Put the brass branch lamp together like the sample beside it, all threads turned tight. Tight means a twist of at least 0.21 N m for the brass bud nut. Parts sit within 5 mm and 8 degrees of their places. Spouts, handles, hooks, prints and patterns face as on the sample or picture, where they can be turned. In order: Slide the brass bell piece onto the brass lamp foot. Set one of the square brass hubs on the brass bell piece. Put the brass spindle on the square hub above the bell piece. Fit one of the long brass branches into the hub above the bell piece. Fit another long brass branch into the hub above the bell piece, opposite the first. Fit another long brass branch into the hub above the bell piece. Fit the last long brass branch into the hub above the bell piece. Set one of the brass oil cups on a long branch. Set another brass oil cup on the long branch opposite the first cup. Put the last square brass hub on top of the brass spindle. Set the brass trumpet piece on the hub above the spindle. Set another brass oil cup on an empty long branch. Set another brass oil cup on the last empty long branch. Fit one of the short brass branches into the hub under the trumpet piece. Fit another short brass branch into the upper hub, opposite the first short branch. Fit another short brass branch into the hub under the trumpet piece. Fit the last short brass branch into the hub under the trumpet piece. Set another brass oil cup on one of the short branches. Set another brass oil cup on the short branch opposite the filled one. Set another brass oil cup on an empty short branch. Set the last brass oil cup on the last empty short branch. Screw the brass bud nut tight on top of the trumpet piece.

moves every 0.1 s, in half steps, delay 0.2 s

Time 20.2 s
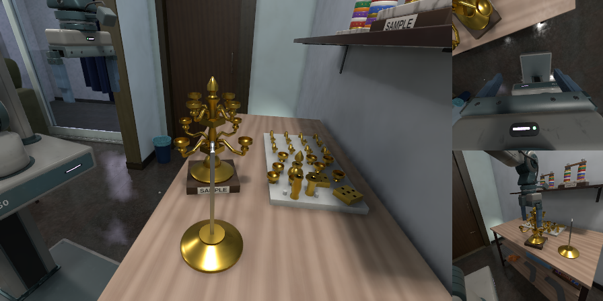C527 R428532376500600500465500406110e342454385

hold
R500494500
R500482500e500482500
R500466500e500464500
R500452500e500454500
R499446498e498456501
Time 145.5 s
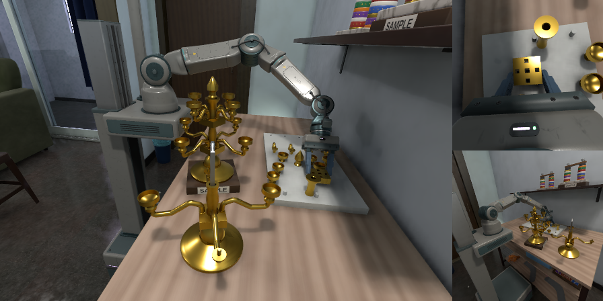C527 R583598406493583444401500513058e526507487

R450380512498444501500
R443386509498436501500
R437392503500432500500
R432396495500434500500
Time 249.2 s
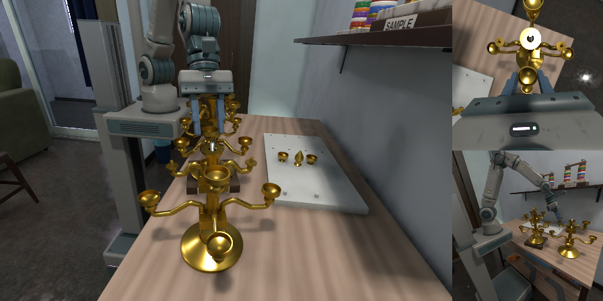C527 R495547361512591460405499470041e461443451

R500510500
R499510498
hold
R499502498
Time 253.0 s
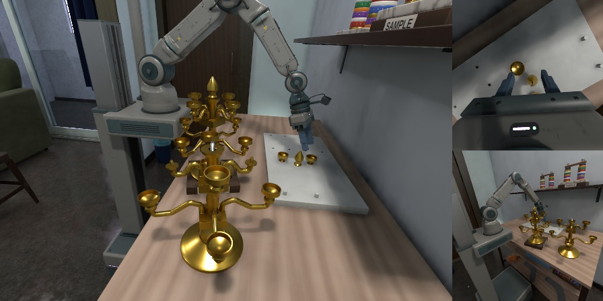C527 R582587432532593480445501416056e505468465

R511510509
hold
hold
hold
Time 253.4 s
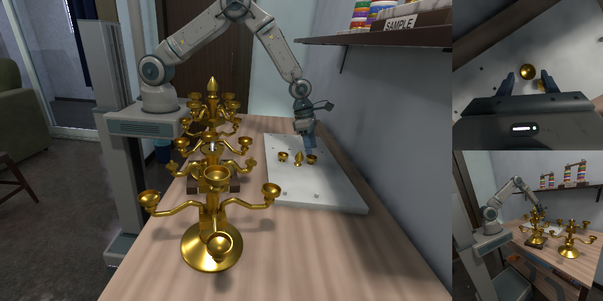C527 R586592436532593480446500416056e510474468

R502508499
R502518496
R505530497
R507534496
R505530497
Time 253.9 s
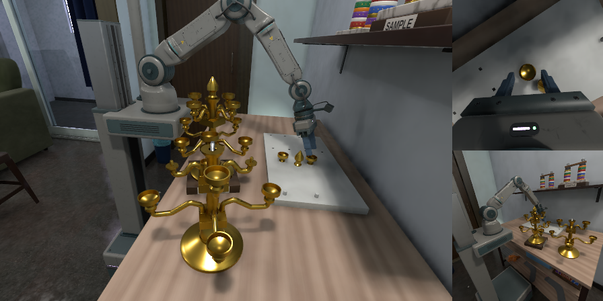C527 R586593435532593480446500416056e511475467

R501520497
R502510499
R502506499
hold
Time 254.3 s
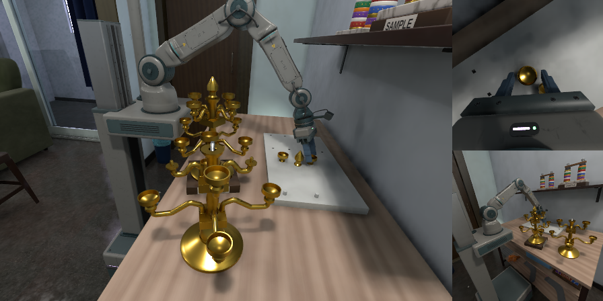C527 R587599435532593480446500416056e514480466

hold
R500500500502500499460
R500500500502500499460
R499500498500500500460
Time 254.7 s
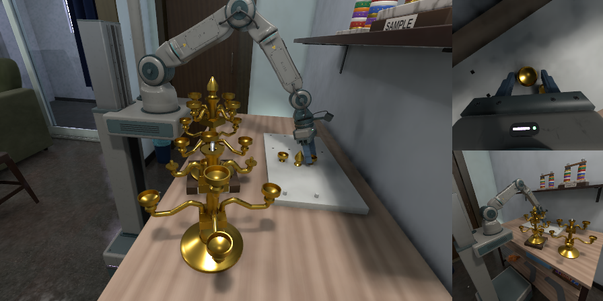C527 R588600435532593480446500416056e514481466

R500500500500500500490
R501500502500500500490
R500500500500500500490
hold
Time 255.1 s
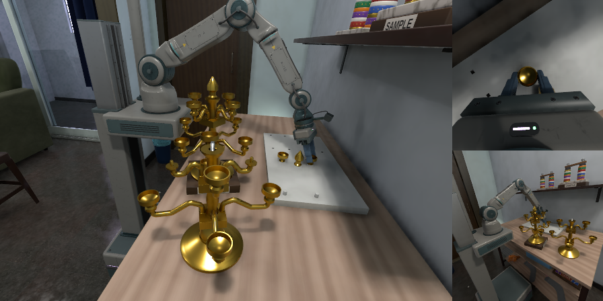C527 R588600435532593481446501416041e514480466

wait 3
R500488500
R499472498
R494446492
R484426479
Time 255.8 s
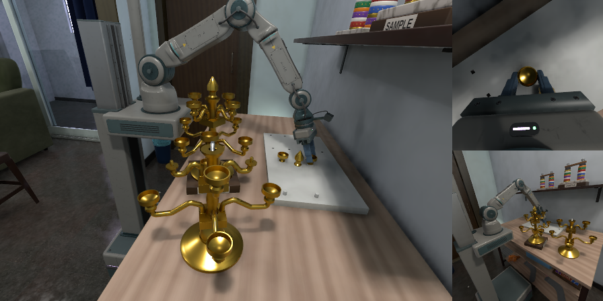C527 R588600435532593481446501416041e514480466

R467414457
R452414436
R442420421
R436430415499500503500
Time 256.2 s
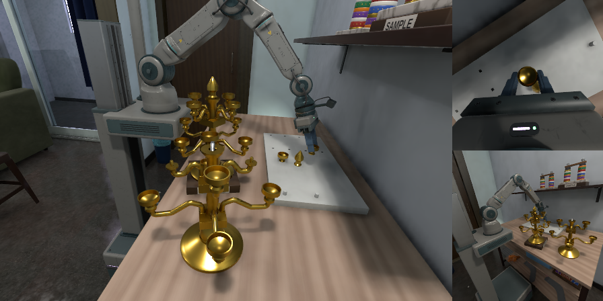C527 R584585430532593481446501416041e506470463

R433438413
R430444412499500503500
R428448409499500503500
R425452408
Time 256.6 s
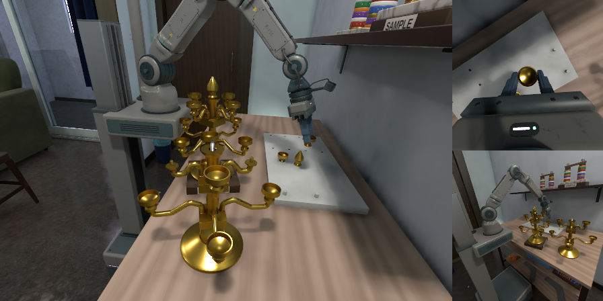C527 R571570412531593480446500416041e492459453

R425454408499500503500
R423454409
R422458408499500503500
R420462409
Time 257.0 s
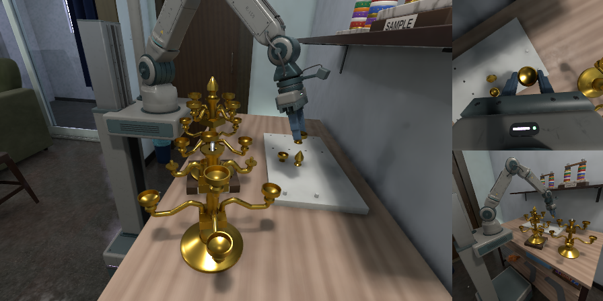C527 R555559393530593480446499416041e479454445

R422462408501500502500
R422464408
R423468405e453506459
R425474406e458510458
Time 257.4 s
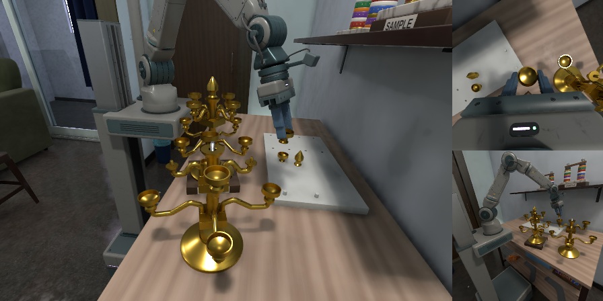C527 R539551373528594480447498415041e467452437

R434480412e466514460
R446484426
R465492447
R481496467
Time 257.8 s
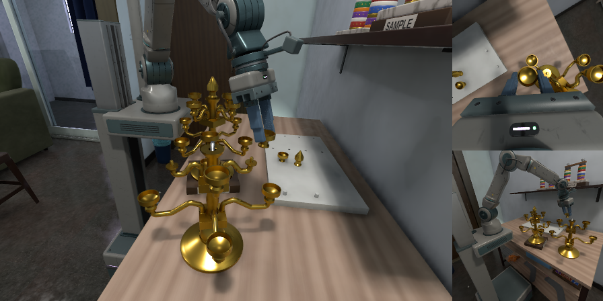C527 R523545353528594480447498415041e459454429

R493500486
hold
R498498501498500501500
hold
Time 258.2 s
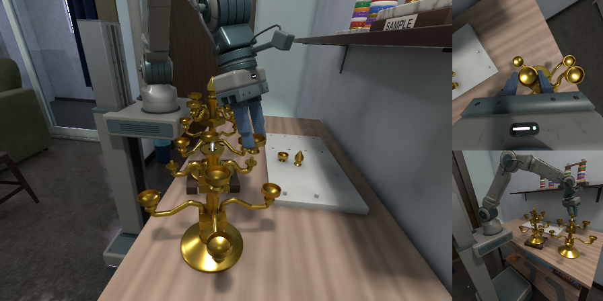C527 R518544345528594480447498416041e456456425

R501500502
R500504500
R498508501
R498508501
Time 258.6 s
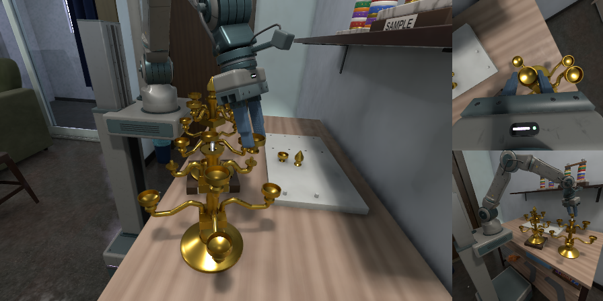C527 R518544345528594479447497415041e457456425

R498508501
R498510501
R500510500
R500510500
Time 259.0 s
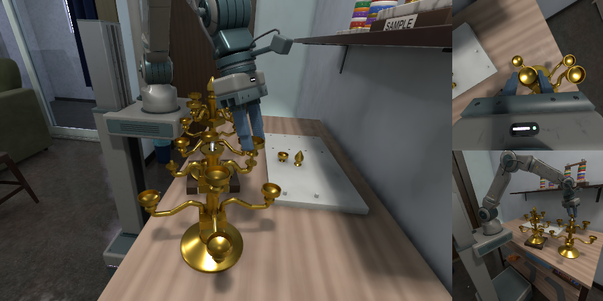C527 R518545345528594479447497415041e457456425

R500510500
R498510501
R498508501
R498508501
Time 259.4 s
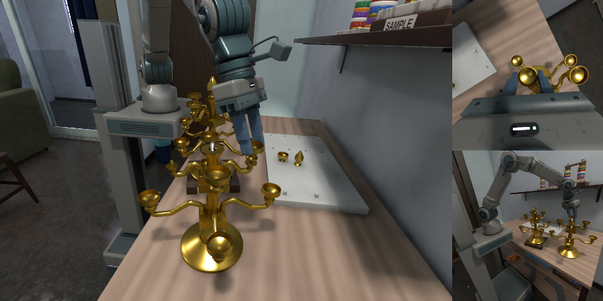C527 R518548345528594479447497416041e457457424

R498508501
R497506499
hold
hold
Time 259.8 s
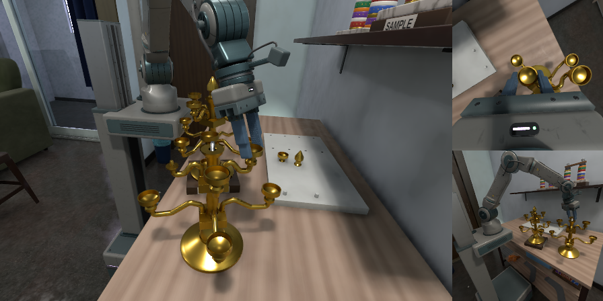C527 R517549345528594479447497416041e457457423

R500502500500500500516
hold
hold
hold
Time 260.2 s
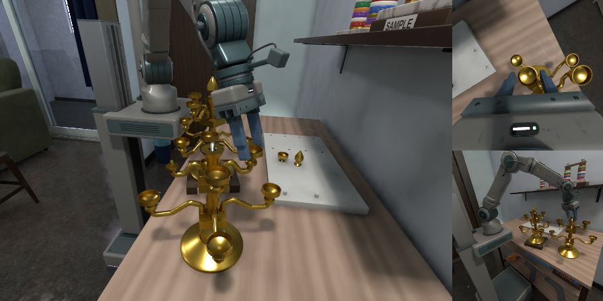C527 R517550345528594479447497416057e457457423

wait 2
R498486501
R496472505
R496454512
R499444524
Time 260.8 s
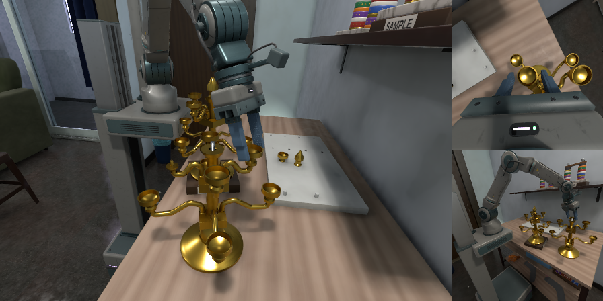C527 R517549345528594479447497416057e457457424

R512442554500502500500
R526450586500506500500
R537474607500510500500
R545500614500516500500
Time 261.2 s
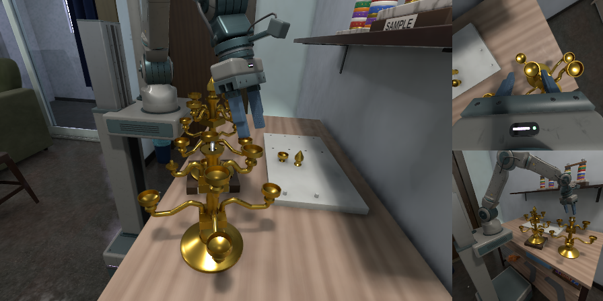C527 R517538351528594479446497416057e455451431

R550528611500520500500
R553544609502520499500
R551556605502520499500
R548562598499520498500
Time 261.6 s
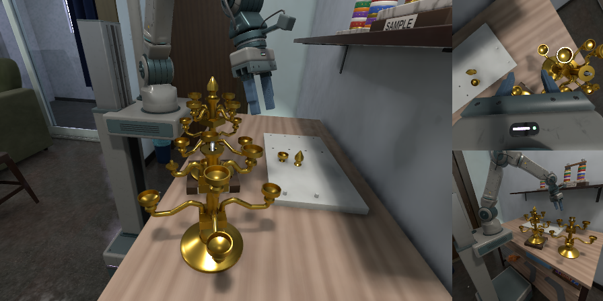C527 R526537375526593476437497422057e458444447

R549570595499520498500
R549574592501520497500
R550578589502520499500
R549580588501520497500
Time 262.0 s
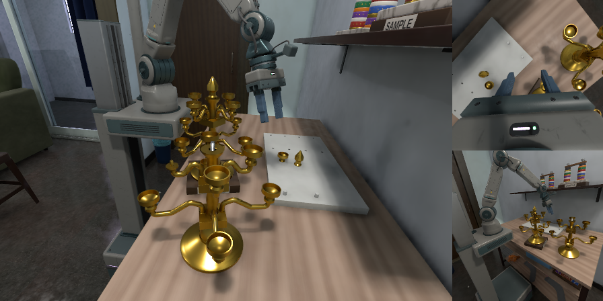C527 R537551396523593472427498432057e467444455

R548584586499520498500
R548584586499520498500
R548584586499518498500
R545582583501516497500
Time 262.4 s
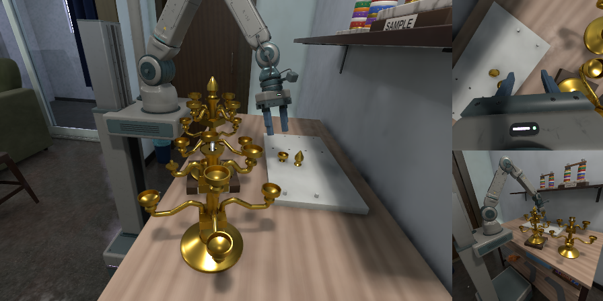C527 R547568415520593469417499444057e484450465

R540574574500510500500
R535562563500504500500
R524544547
R514526529
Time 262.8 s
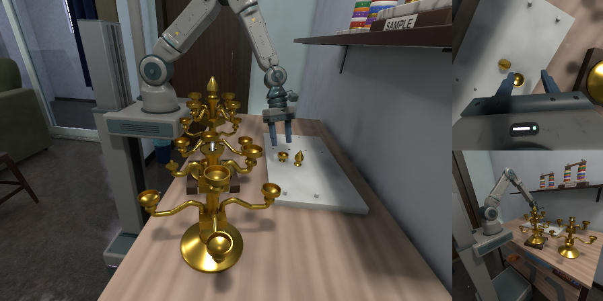C527 R557585432517593467412500453057e500461479

R506512513
hold
hold
hold
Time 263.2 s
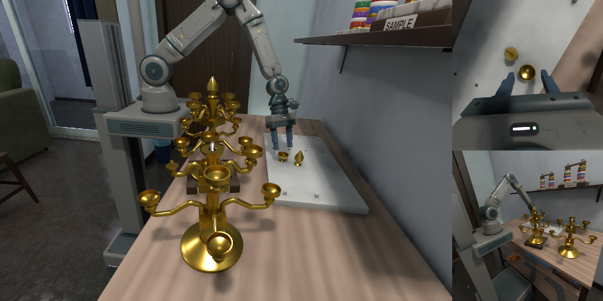C527 R560592440517593467411500454057e505467484

R502508499
R502518499
R502528496502500499500
R502532496
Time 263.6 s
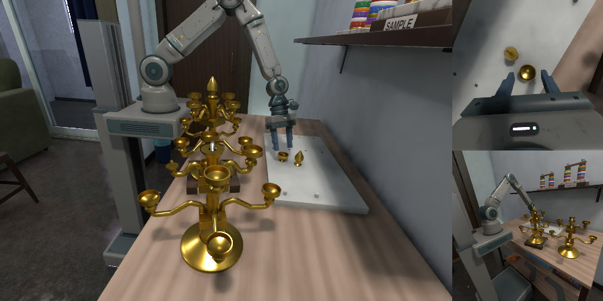C527 R560593440517593467411500453057e506467484

R501528494
R501520497
R501510497
R502506499
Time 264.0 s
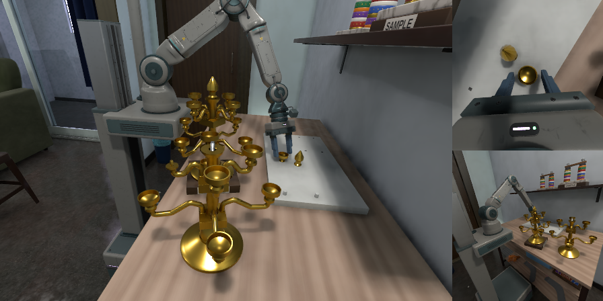C527 R561599439518593468411501454057e509471483

hold
R500500500
R500498500500500500460
R500500500500500500460
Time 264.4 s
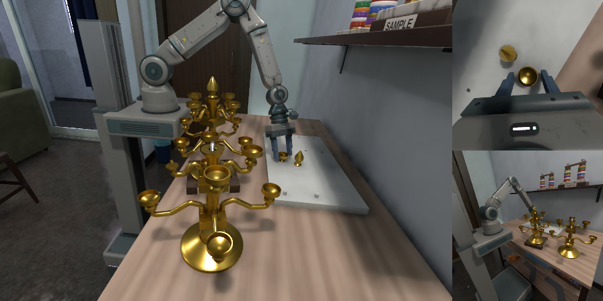C527 R561601439518593468411501454057e510473483

R500500500500500500460
R500500500500500500490
R500500500500500500490
R500500500500500500490
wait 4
R500488500
R499472498
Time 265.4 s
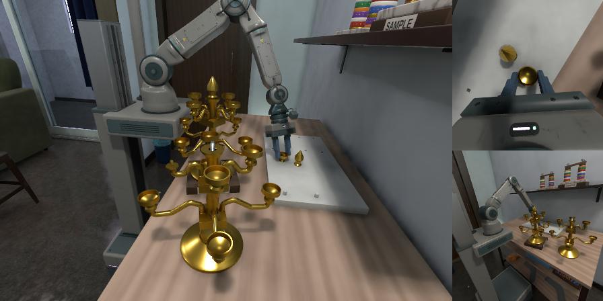C527 R561600439518593468411501454041e510473483

R493448490
R486426478e453446476
R476408461e439434462
R467402443
